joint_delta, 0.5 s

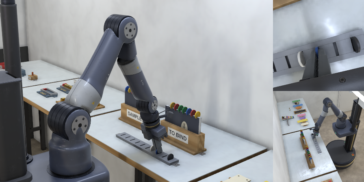R joints -6 44 107 -8 12 14, 495 42 852, 30 0 -95, 1 -100 0, 4. Torso joints 533. Base. Camera -542 -1137 1569, 59 76 -28, 79 -61 1

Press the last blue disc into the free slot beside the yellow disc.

R482407480520610494496 B500500500
